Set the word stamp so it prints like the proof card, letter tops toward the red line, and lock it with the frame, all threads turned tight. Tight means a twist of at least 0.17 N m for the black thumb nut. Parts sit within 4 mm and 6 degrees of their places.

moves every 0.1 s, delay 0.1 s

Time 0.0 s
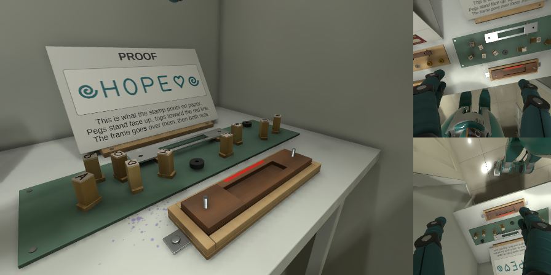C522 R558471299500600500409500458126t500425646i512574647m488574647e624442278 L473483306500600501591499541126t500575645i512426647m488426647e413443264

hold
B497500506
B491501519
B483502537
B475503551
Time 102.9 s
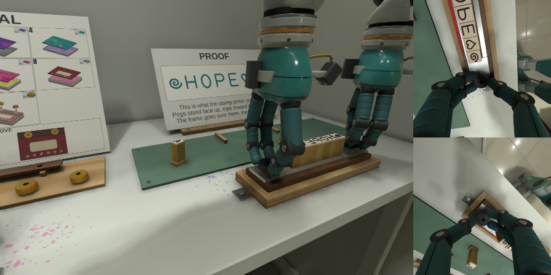C522 R567537335497600499464498407015t500484645i512515646m488516646e620448292 L523536314500600500517500402017t500518646i512484647m488484646e459468276

Lt500498499i500501499m500501500
hold
Rt500505498i500497499m500495498 Lt500498499i500501500
R500500500500498499500t500502500i500499500m500498500 L500500500500498500500t500499500m500500499
R499499499501495498500t500499500i500501500m500501500 L500500500500495500500t500501500i500499500m500499500
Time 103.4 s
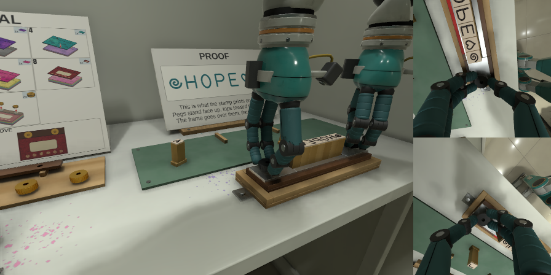C522 R567537335497600499464498407015t500484645i512515646m488517646e621448292 L523536314500600500517500402017t500518646i512484646m488484647e459468276

R499499499501488498500t500498500i500502500m500502500 L500500500500489500500t500502500i500498500m500498500
R500498499500478499500t500497500i500503500m500503500 L500499500500481500500t500503500i500496500m500496500
R500497500500462500500t500497500i500504500m500504500 L500497500500464500500t500504500i500495500m500495500
R500496500500449500500m500503500 L500496500500449500500i500497500
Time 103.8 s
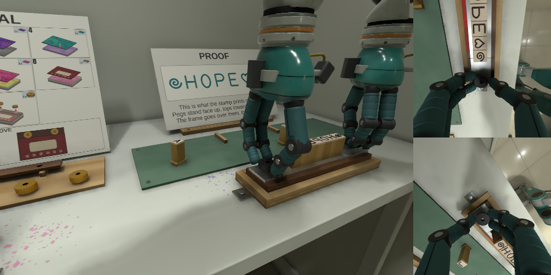C522 R567536334500600500489500401021t500480646i512518646m488519646e620448292 L523536314500600500540500408022t500521646i512481647m488482646e459468276

R500495500500443500500t500498500m500501500 L500495500500443500500i500498500
R501495501500442500500t500498500i500502500m500501500 L499495500500442500500
R501497501500441500500 L499497500500441500500
R500499500500441500500 L500499500500441500500
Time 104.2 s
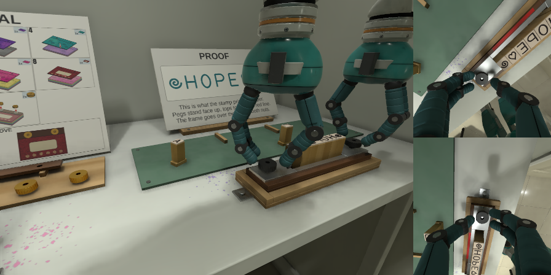C522 R567534335499600500567500426026t500478646i512521646m488521646e621448291 L523534314500600500595500470028t500523646i512479647m488478646e459466276

R500499500500442500500i500501500 L500500500500442500500
R500500500500442500500 L500500500500442500500
R500500500501441500500 L499500500500441500500
R500500499500441500500 L499500501500441500500
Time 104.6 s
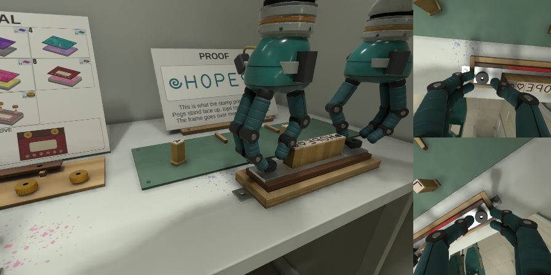C522 R567534335499600500600501504028t500477646i512522646m488522646e621448291 L523533314501600500584499554028t500524646i512478647m488478646e459465276

R500500500500441500500 L500499501500441500500
R500500500500442500500 L500500500500442500500
R500501500500441500500 L500502500500442500500
R500502499500441500500 L500503500500441500500
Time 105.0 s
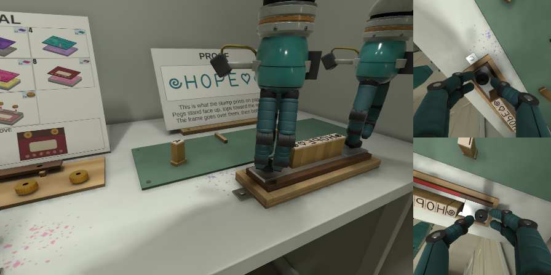C522 R567534335499600500560501580028t500477646i512522646m488522646e621448291 L523534314500600501512499599028t500524646i512478647m488478646e459464276

R500504500500442500500 L500503500500441500500
R499504500500442500500 L500504500500441500500
R499505500500442500500 L501505500500442500500
R499505500500445500500 L501504500500446500500
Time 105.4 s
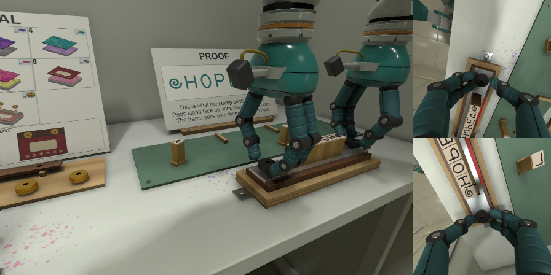C522 R567535334499600499477500597028t500477646i512522646m488522646e621448291 L523535314500600501431500573028t500524646i512478647m488478646e460463276

R500503500500465500500 L501502500500466500500
L500501500500488500500
R501500499500498500500
hold
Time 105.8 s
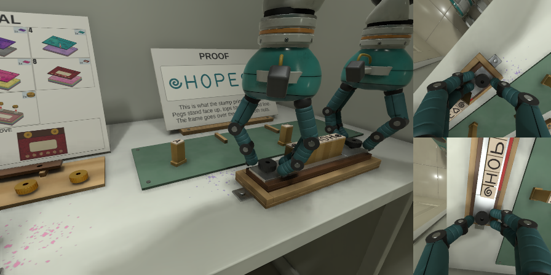C522 R566537334499600499439500579028t500477646i512522646m488522646e621449292 L523536315500600501408500539028t500524646i512478647m488478646e461463276

R500500500 L500500500499500500500
hold
L500500500500500500500
hold
Rt500505500i500496500m500496500 Lt500495500i500504500m500504500
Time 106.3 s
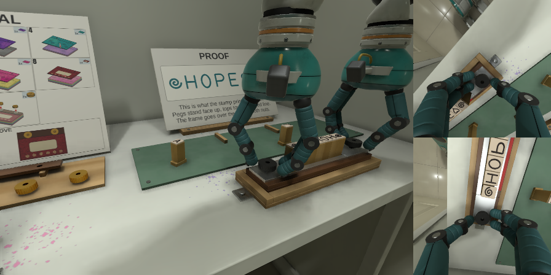C522 R567537334499600499439500579028t500477646i512522646m488522646e621449292 L523536315500600500408500539028t500524646i512478647m488478646e461463276

R500500499501501500500t500506500i500495500 L500500500500501500500t500494500i500505500m500505500
R499500499501502500500m500495500 L500500500501502500500i500505500
R499500500500503500500t500502499i500500499m500499500 L500500500501503500500t500498499i500501500m500501500
R499500500500505500500t500504498i500499499m500498499 L500500500500504499500t500495498i500502499m500502499
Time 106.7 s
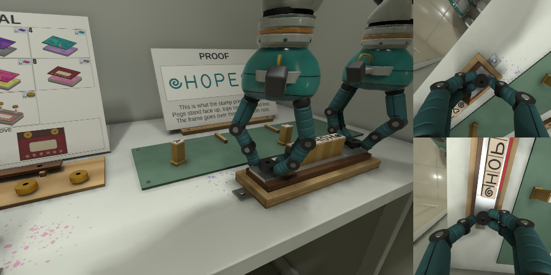C522 R566536334499600500441499581019t500481646i512518646m488518646e621448291 L523536315500600501409500540020t500520646i512483647m488483646e460463276

R500500500500512500500t500506497i500498499m500498499 L500500500500510499500t500494497i500503498m500502498
R500500500500521500500t500507497i500496499m500496498 L500500500500519500500t500493497i500504498m500503498
R500500500500537500500m500495498 L500500500500535500500m500503499
R499500500500551500500t500507498i500496499m500493498 L501500500500550500500t500493498i500505499m500504500
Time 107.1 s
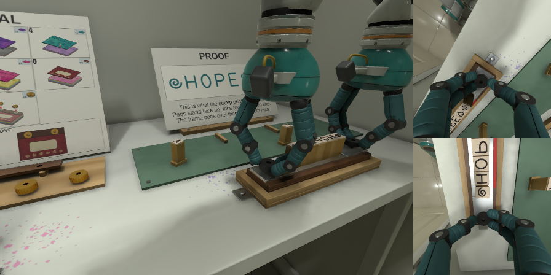C522 R567537334499600500463500593017t500483644i512516645m488518646e621449292 L523536315501600501420500560017t500517645i512483646m488484645e460463276

R499499500500557500500 L500499500500557500500
R500499500500558500500 L500499500500558500500i500505499m500504499
R500500500500559500500i500496499 L500500500500558500500t500493498i500506499m500504499
R500500501500559500500 L500500500500559501500
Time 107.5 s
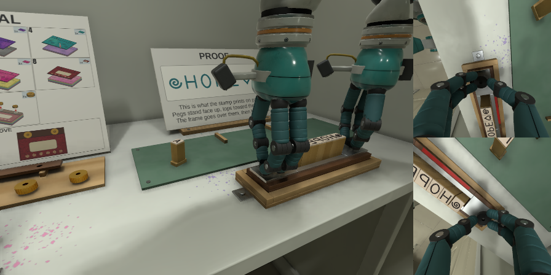C522 R566536334500600500545500589016t500484645i512516645m488516646e621449292 L523536315501600500491500600015t500517645i512484646m488484646e459465276

R500500501500559500500t500507498 L500500500500559500500
R501500500500558500500 L500500499500558500500i500504499
R501500500500559500500 L500500499500559500500t500494498i500503499m500503499
R501500500501559500500 L500500499500559500500t500495498i500502499m500502499
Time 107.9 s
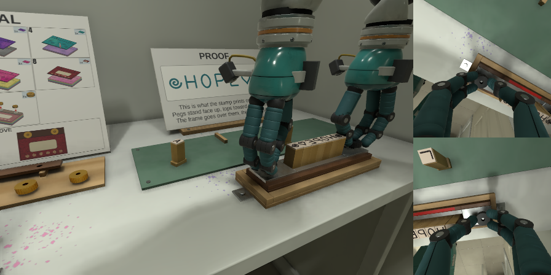C522 R566537334500600499598501522016t500483645i512515645m488516646e621449292 L523536315501600500571500570015t500517645i512485646m488485646e460466276

R501500500500558500500i500498499m500496499 L500500500500558500500
R501500500500558500500t500506498 L500500500500559500500t500496499m500501500
R501500500500559500500m500497500 L500500499500559500500
R501500499500559500500i500498500m500497499 L499500499500558500500
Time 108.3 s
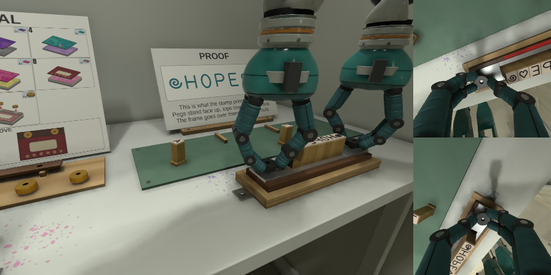C522 R566537334499600500579501439016t500483645i512515645m488516646e621449292 L523536315500600499599500489016t500518645i512484646m488485646e460467276

R501500499500559500500 L499500500500558500500t500495498m500502499
R500500499500559500500t500505498 L499500500500559500500i500502499m500501499
R500500499499558500500 L500500500500559500500t500496499
R500500499499554500500i500499499m500498499 L499500500500555500500t500496499
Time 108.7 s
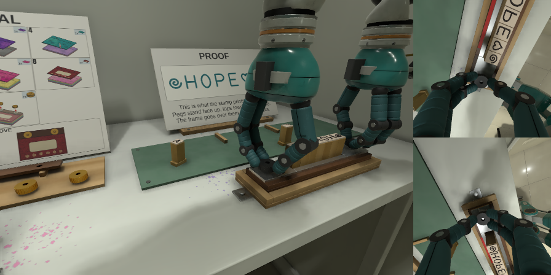C522 R566537335499600500503500400016t500483645i512515646m488516646e621449292 L523536314500600500555500417016t500518645i512484646m488485646e460468276

R500500499500534500500 L499500500500534500500t500495498m500502499
L500500500500512500500t500494498i500503499
R499500499500502500500i500498499m500497499
Rt500507498i500497499m500496499 Lm500503499
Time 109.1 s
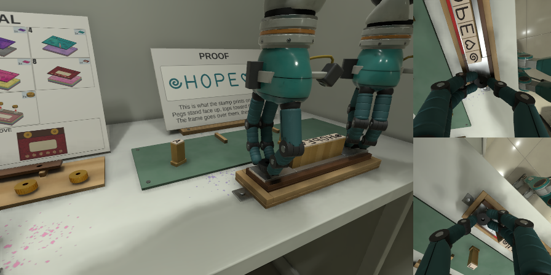C522 R567537335500600500463500407016t500483645i512515645m488517646e621449292 L523536314499600500517500401016t500517645i512484646m488485645e460468276

Lt500494498i500504499
Rt500505498m500497499 Lt500495498i500503499
R500500499500497501500t500502500i500499500m500499500 L500500500500498500500t500498500i500501500m500501500
R500500499500494501500t500499500i500501500m500501500 L500500500500495500500t500501500i500499500m500499500
R499499499500487500500t500498500i500503500m500503500 L500499500500489500500t500502500i500497500m500497500
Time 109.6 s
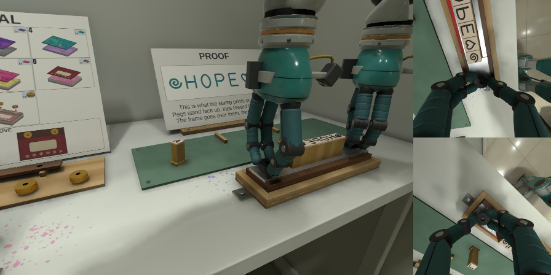C522 R567537335499600500464500407016t500483645i512515645m488516646e621449292 L523536314499600500518500402016t500518645i512484646m488485646e460468276

R499498500500478500500t500497500i500504500m500504500 L500499500500481500500t500503500i500496500m500496500
R500497500500463500500 L499497500500465500500t500503500i500496500
R501496500500449500500t500498499 L499496500500450500500
R500495501500443499500 L500495500500443500500t500502500
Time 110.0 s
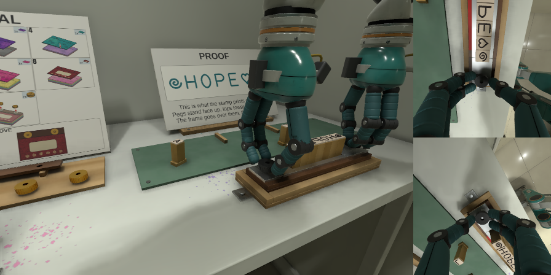C522 R566536334499600500498500400023t500479646i512519645m488520646e621449291 L523536314500600500549500413023t500521646i512481646m488481646e460468276

R500496501500441499500i500501501m500501500 L500495500501441500500i500499500m500498500
R500497500500441500500t500499500i500502501m500501500 L499497500501441500500m500498501
R500498500500442500500 L499499500500442500500
R500499500500442500500m500501500 L500499500500442499500i500499501
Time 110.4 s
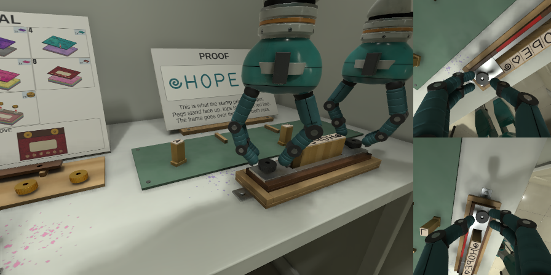C522 R567534334500600500575500434026t500478645i512520646m488521646e621449291 L523534314500600500598500481026t500523646i512479646m488479646e459466276

R500500500500441500500i500501500 L500499500500441500500i500499500
R500500500500441500500i500501500 L500500500500441500500
R500500499500441500500 L500500500500442500500
R500500499500441500500 L499500501500442500500
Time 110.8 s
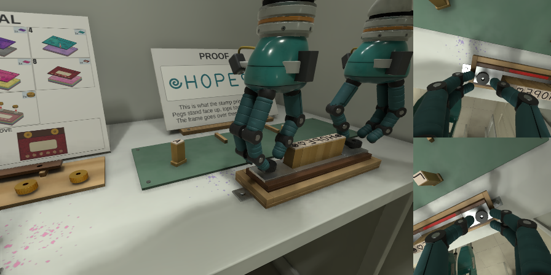C522 R567534334500600500599500515027t500478645i512521646m488522646e621449291 L523534314501600500578499563027t500523646i512478646m488478647e459465276

R501500500500442500500 L499500501500441500500
R501501500500442500500 L500501500500441500500
R500502500500442500500 L501502500500442500500
R499504500500442500500 L501504500500442500500
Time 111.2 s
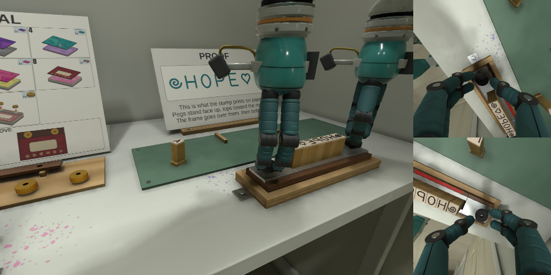C522 R567534334499600500551500586027t500478645i512522646m488522646e621449291 L523534315501600500501500600027t500523646i512478646m488478647e459464276

R499505500500441500500 L500505500500441500500
R500505500500441500500 L500505500500441500500
R500504499500445500500 L501504500500445500500
R499502500501466500500 L501502500500466500500
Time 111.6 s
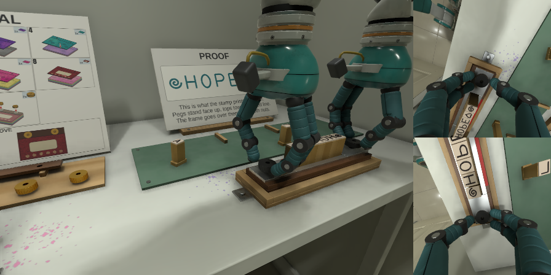C522 R567536334499600500466500594027t500478645i512522646m488522646e621450291 L523536315500600501423500564027t500523646i512478646m488478647e460463276

R499501500501488500500
hold
L500500500500500500500
hold
Rt500503500i500496500m500497500 Lt500495500i500503500m500504500
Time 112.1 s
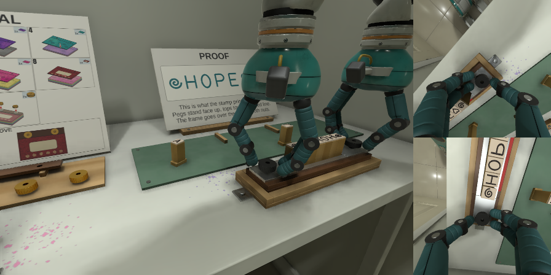C522 R566537334499600501439499580027t500478645i512522646m488522646e621450291 L523536315500600501408500538027t500523646i512478646m488478647e460463276

R501500500499501500500t500504500i500495500m500496500 L499500500500501500500i500504500m500505500
R501500500499502500500m500496500 L499500500500502500500t500495500m500505500
R500500501499503500500t500499500i500499500m500501500 L500500500500503500500t500499500i500501501m500501500
R500500500500505500500t500503499i500498499m500498499 L501500500500504500500t500496498i500501499m500502499
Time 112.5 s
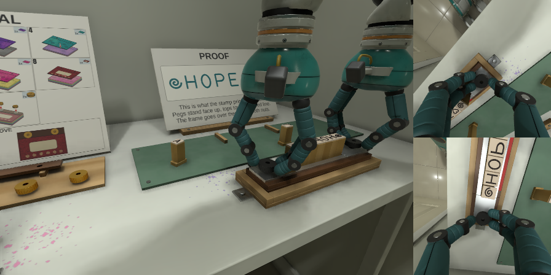C522 R567537334499600500441500581021t500481645i512518646m488519646e621450291 L523536315500600501408500540020t500519646i512481646m488482647e460463276

R500500500500511500500t500506498i500496499m500496499 L501500500500510500500t500493497i500503499m500504498
R500500500500521500500t500509497i500495498m500494498 L500500500500519500500t500494498i500502499m500503499
R500500500500537500500t500507498 L500500500500535500500i500503499
R500500500500551500500t500507498i500496499m500495499 L500500500500550500500t500495499i500504499m500503499
